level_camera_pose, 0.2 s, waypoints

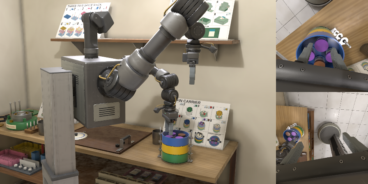R 237 200 1327, 0 100 0, -20 0 -98, 110. L 174 543 1651, 0 100 0, -26 0 97, 51. Camera 715, 0 19 98, 100 0 0
R559550582500600500480500402110 L543636663500600500474500597051

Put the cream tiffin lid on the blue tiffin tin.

R559550582500600500481500402110 L537625665500600500474500597051
